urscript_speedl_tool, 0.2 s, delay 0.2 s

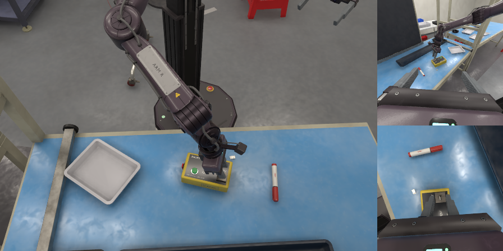R 113 820 387, 33 94 -8, -24 0 -97, 28. L 390 509 754, -64 43 -63, -67 8 74, 110. Camera 923, 0 83 56, 100 -1 0

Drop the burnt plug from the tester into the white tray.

speedl(in_tool([-0.001, 0.001, 0.006, 0.00, 0.00, 0.00]), a=5) # right
rq_move(190) # right
speedl(in_tool([0.000, 0.000, 0.000, 0.00, 0.00, 0.00]), a=5) # left
rq_move(0) # left
